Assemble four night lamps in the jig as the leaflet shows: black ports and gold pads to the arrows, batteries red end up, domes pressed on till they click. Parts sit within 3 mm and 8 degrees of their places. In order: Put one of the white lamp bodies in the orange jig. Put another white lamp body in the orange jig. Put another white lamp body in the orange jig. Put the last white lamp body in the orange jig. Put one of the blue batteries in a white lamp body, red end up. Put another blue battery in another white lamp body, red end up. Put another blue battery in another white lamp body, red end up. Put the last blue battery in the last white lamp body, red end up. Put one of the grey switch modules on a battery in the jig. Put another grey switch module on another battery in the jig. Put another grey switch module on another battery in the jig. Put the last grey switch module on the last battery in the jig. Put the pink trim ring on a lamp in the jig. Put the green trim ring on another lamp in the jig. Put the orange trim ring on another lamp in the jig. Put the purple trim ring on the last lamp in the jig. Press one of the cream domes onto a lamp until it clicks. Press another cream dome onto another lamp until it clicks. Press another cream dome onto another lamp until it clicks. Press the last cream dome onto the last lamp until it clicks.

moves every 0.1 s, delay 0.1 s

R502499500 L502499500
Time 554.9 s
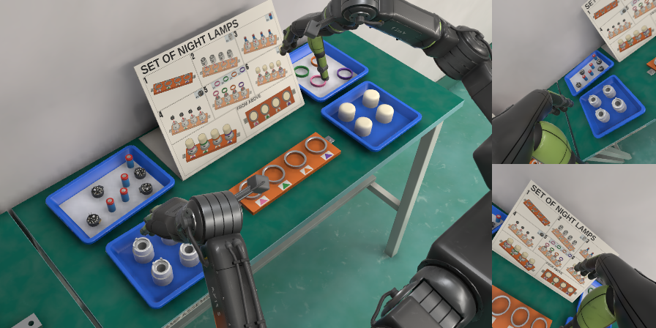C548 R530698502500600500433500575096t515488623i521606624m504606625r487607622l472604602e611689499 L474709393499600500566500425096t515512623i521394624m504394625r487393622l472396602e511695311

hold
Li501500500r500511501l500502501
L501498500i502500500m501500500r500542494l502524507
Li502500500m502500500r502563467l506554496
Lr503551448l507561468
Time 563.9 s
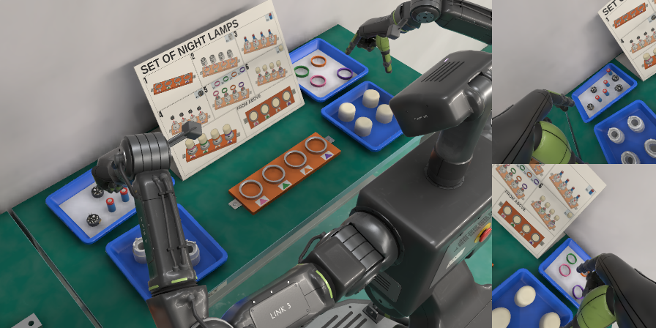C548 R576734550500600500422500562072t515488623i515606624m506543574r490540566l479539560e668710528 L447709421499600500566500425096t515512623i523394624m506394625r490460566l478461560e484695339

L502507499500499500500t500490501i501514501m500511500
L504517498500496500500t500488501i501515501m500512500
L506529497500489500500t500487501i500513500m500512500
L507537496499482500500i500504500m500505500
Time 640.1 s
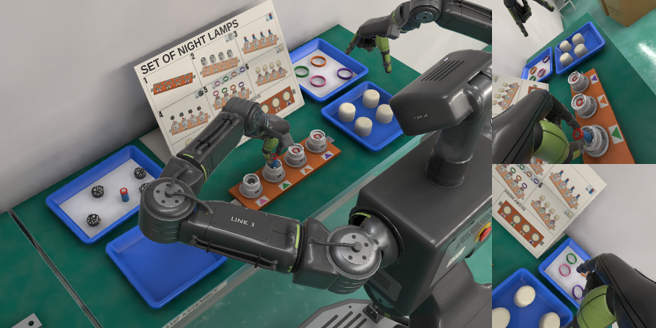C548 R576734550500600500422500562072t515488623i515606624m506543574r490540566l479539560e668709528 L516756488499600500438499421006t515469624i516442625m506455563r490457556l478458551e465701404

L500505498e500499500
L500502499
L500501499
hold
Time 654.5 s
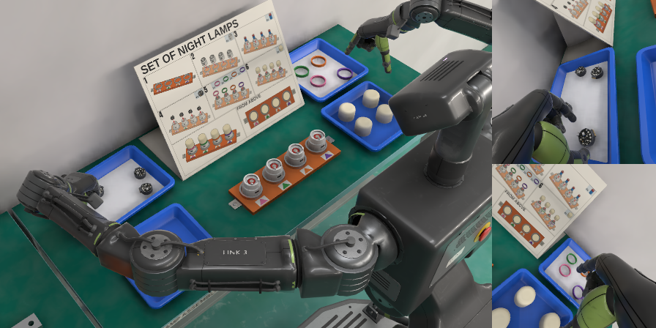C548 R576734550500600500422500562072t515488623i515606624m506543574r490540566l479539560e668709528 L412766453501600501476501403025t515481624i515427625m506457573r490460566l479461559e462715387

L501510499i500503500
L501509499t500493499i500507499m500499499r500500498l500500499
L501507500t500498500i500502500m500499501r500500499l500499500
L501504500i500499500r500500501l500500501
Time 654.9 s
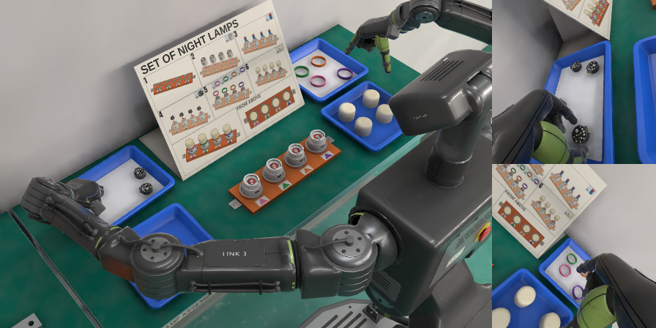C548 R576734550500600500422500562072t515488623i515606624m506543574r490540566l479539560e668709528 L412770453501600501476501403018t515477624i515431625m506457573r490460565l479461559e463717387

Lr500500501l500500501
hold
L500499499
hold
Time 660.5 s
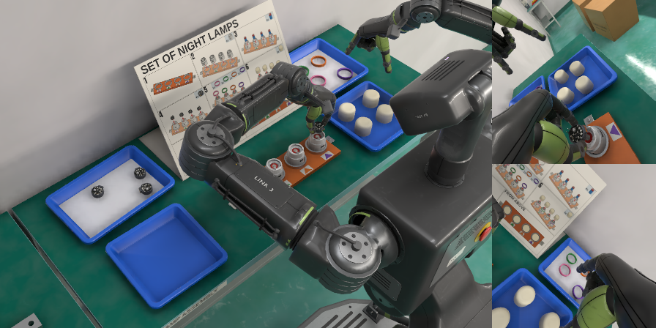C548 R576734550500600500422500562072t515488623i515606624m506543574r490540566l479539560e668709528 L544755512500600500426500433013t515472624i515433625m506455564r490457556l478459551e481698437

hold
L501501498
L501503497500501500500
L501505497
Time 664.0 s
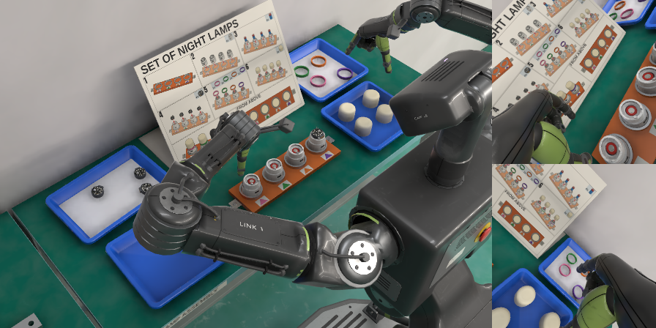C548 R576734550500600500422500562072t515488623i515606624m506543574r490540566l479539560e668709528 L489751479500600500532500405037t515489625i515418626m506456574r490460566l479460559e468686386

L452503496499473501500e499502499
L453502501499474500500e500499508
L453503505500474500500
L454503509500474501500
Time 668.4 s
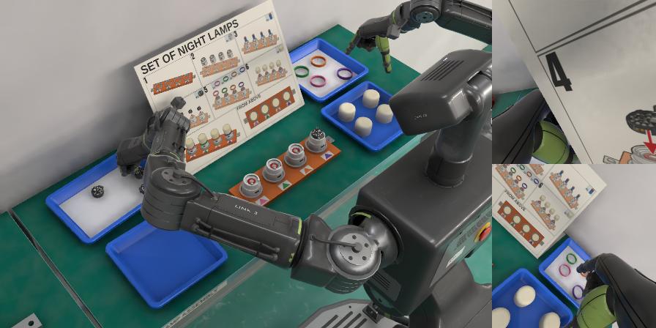C548 R576734550500600500422500562072t515488623i515606624m506543574r490540566l479539560e668709528 L434771489499600500597501477013t515473624i516433625m506456572r490460564l479461558e467699410

Lm500500497r500500497l500500497
L500497499m500500497
L500495499m500500497r500500497l500500498
L500490499m500500497l500499498
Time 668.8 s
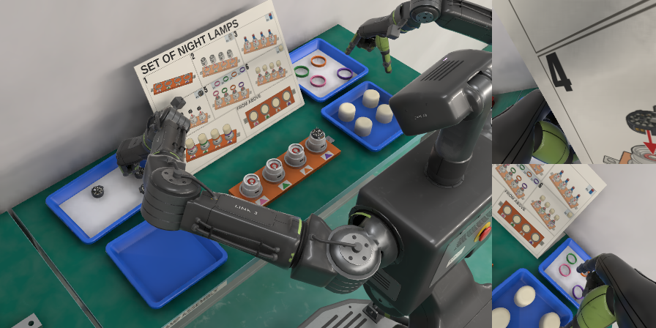C548 R576734550500600500422500562072t515488623i515606624m506543574r490540566l479539560e668709528 L434771489499600500597501477013t515473624i516433625m506456569r491460561l479461555e467699410

L500484498500501500500m500500497r500499497l500499498e501492497
L497481496500510500500e499491488
L493481494500519500500m500500497l500499498e497493478
L488488491501526500500t500492498m500499498r499499498e495500471
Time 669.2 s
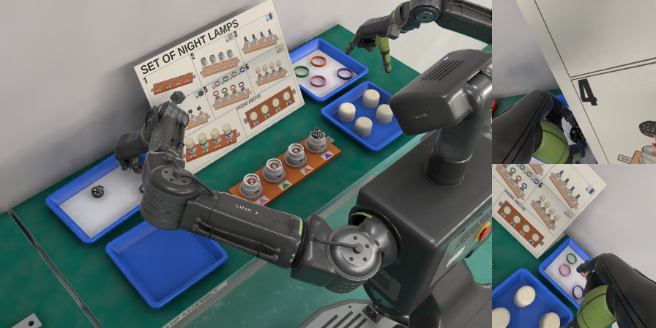C548 R576734550500600500422500562072t515488623i515606624m506543574r490540566l479539560e668709528 L433764488499600500595501467013t515473624i516433625m506456565r491459558l479460552e466696404

L486496490501531500500
L485503489500533499500
L486505490500532499500m500499499r500498499l500499500
L487507491501529500500
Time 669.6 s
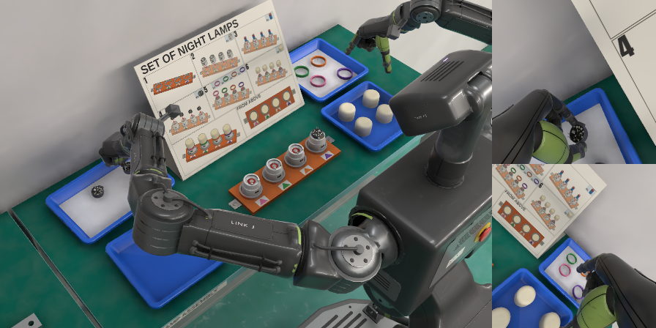C548 R576734550500600500422500562072t515488623i515606624m506543574r490540566l479539560e668709528 L427763484500600500571500429013t515473624i515433625m506455563r490458556l478459551e464701393

L490510493501525501500
L493512495501516501500
L496513496500508500500
L499510498500503500500
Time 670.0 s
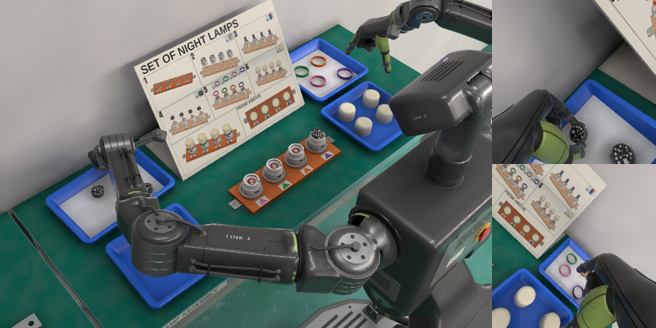C548 R576734550500600500422500562072t515488623i515606624m506543574r490540566l479539560e668709528 L423768482500600501546501411013t515473624i515433625m506455563r490457556l478458551e463707391

L501506499e500499502
Le500497502
hold
hold
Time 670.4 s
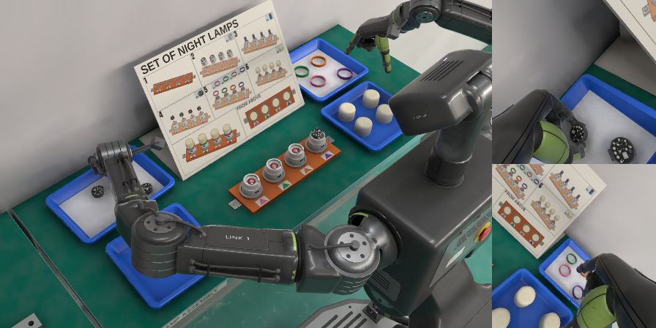C548 R576734550500600500422500562072t515488623i515606624m506543574r490540566l479539560e668709528 L423771482500600501545501411013t515473624i515433625m506455563r490457556l478458551e463707391

L500500499
Lt501494499i501506499
Lt500498500i500502500
Lt500501500i500499500
Lt500503500i500497500
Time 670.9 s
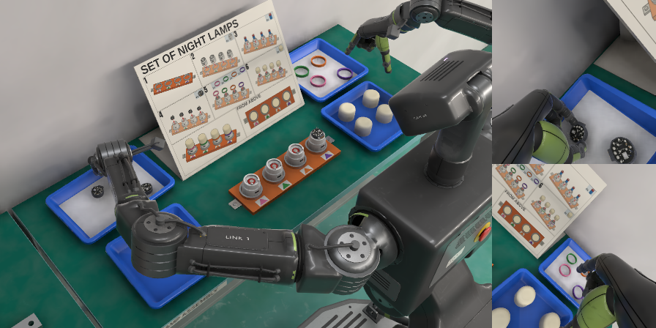C548 R576734550500600500422500562072t515488623i515606624m506543574r490540566l479539560e668709528 L423771482500600501545501411015t515473624i515433625m506455563r490457556l478458551e463707391

L501497499t500505500i500495500
L501492499t500515500i500485500m500501505r500502504l501502502
L500485499500499500500i500488500m500502507l500501503
L500478500500495500500m500502507r500502507l501502506
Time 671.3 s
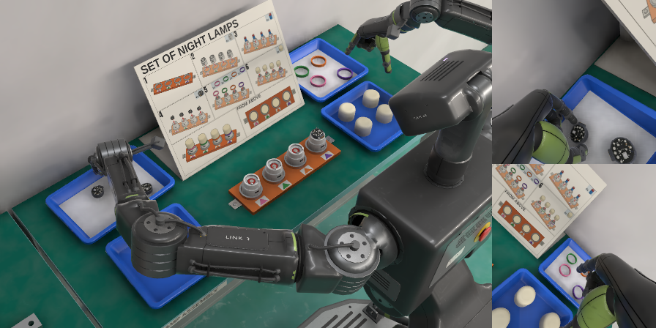C548 R576734550500600500422500562072t515488623i515606624m506543574r490540566l479539560e668709528 L423769482500600501545501411029t515483624i515422626m506455565r490458558l478459552e463706391

L501473500500489500500m500500506r500500504l500501503
L501474500499481500500m500500505r500500502l501502503
L500480500499474500500r500500502l500501503
L500489500499473500500e504483511
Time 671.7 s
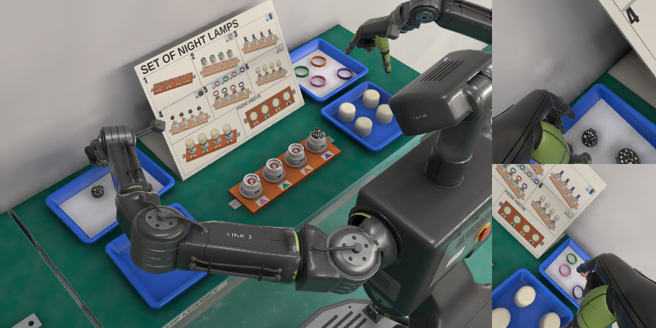C548 R576734550500600500422500562072t515488623i515606624m506543574r490540566l479539560e668709528 L423759482500600501563501422037t514489624i515418625m506457573r490459562l479461557e464699392

L500498499500477500500r500500502e503488512
L500506499500486500500r500500502
L501510499500494500500
L501507499
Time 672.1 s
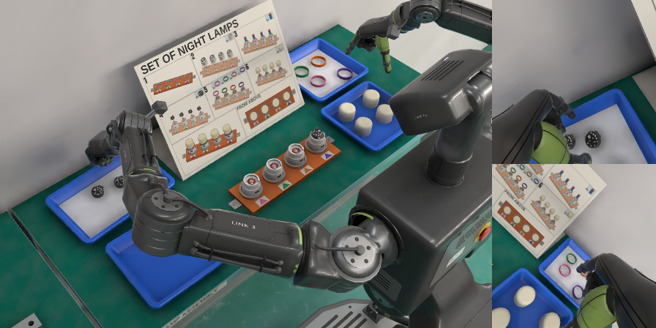C548 R576734550500600500422500562072t515488623i515606624m506543574r490540566l479539560e668709528 L423759482500600500582500443037t515489624i515418625m506457574r490459565l478461559e465697395

hold
L500499499
hold
L500499499500499500500t500494500i499506500
L500499499500493500500t501498500i500502500
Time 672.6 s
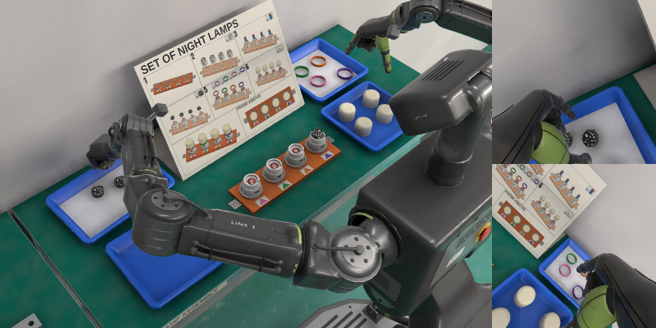C548 R576734550500600500422500562072t515488623i515606624m506543574r490540566l479539560e668709528 L423761482500600500583500444035t515488624i515419625m506457574r490459566l478461559e465697396

L501500499500487500500t500493500i500506500m500500499r500500499l501499499
L501504499500485501500t500496500i500505500m500500501r500501500l501500501
L501509499500486501500t500496500e499508510
L501513499500491500500t500497500i500504500m500500501r500500501l500500501
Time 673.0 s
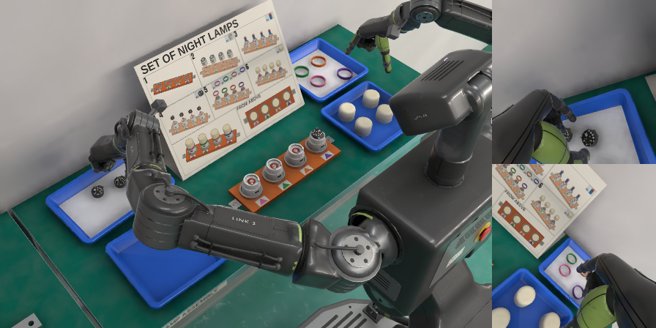C548 R576734550500600500422500562072t515488623i515606624m506543574r490540566l479539560e668709528 L423763482499600500592501461026t515483624i515426625m506457574r490460566l479461560e465698399

L501515499t500496500i500503500
L500514499t500496500
L500512499i500504500m500500499r500500499l500500499
L501509499i500501500m500499500r499500500l500500499
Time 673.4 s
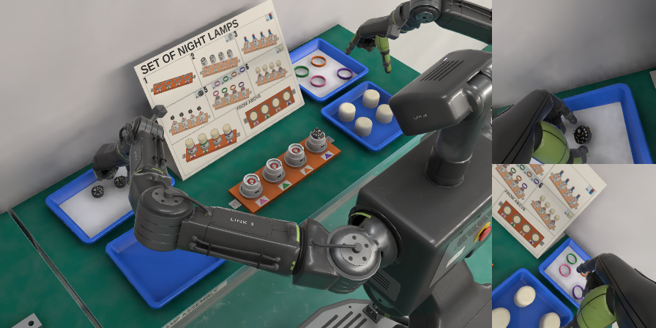C548 R576734550500600500422500562072t515488623i515606624m506543574r490540566l479539560e668709528 L423769482499600500593501464021t515479624i515429625m506457574r490460566l479461560e465701400

L501506499l501500500
Li500499500l500500501
L500500499
Lr501500500
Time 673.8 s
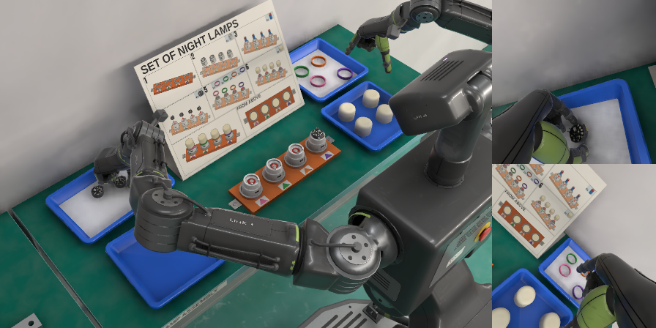C548 R576734550500600500422500562072t515488623i515606624m506543574r490540566l479539560e668709528 L423771482499600500593501464021t515478624i515429626m506456574r490460566l478461560e464702400

Lm500501500
Lt500495500i500505500
hold
Li500505500
Lt500501500i500501500
Lt500496499i500505498m500500499r500500499l500500499
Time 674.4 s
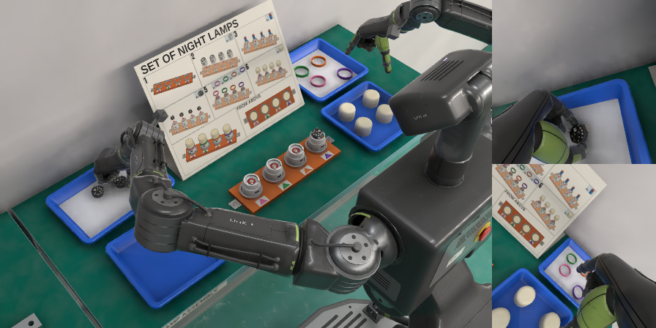C548 R576734550500600500422500562072t515488623i515606624m506543574r490540566l479539560e668709528 L423771482499600500593501464015t515474624i515432626m507457574r490460566l479461560e464702400

Lt501492498i501509497m500500497r500500497l501500497
Li501508498
Lm500500497r500500497l501499497
Lm500500497r500500497l501500497
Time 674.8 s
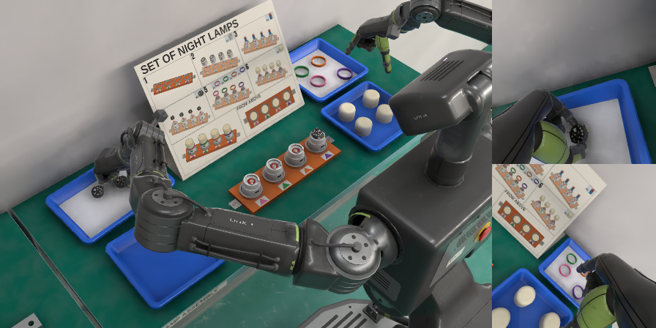C548 R576734550500600500422500562072t515488623i515606624m506543574r490540566l479539560e668709528 L423771482499600500593501464013t515474624i515434625m507457572r491460563l479461557e464702400

L500497499m500500497
L500495499m500500497r499500497l500500498
L500489499
L502481499500501500500m500500497r500500497l500500498
